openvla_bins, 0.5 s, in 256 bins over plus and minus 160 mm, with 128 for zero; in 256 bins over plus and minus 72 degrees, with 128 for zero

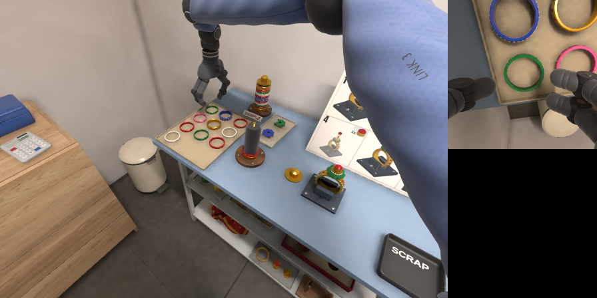R -50 -211 878, -1 71 70, -78 44 -45, 57, tips 0 -41 165, 15 39 167, -15 39 167. Camera 532, 0 -71 -71

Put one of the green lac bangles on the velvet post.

128 131 132 128 152 153 96 128 128 128 128 128 128 128 128 128
